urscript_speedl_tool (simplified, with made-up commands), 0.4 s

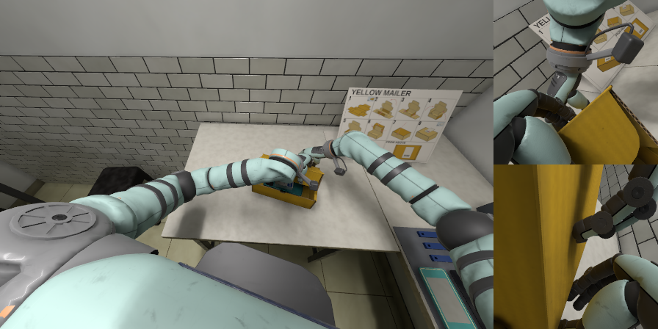R 238 538 405, 7 99 13, -87 0 49, 22, tips 12 22 105, 18 56 105, 3 56 105. L 194 475 317, 31 95 1, -49 17 -86, 58, tips 13 -3 105, 18 -74 105, 4 -74 105. Base. Head 18 51. Camera 1460, -1 80 60, 100 1 0

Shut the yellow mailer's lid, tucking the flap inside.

right: speedl(in_tool([0.001, 0.001, -0.001, 0.00, 0.00, 0.00]), a=5)
right: rq_move(185)
right: set_thumb([0.003, -0.001, -0.001])
right: set_index([0.000, 0.000, 0.000])
right: set_middle([0.000, 0.000, 0.000])
left: speedl(in_tool([-0.015, 0.041, 0.061, 0.72, 0.00, 0.19]), a=5)
left: rq_move(126)
left: set_thumb([0.003, -0.008, -0.001])
left: set_index([0.000, 0.014, 0.001])
left: set_middle([0.000, 0.006, -0.001])
set_base([0.000, 0.000, 0.000])
set_head([0.00, 0.00])
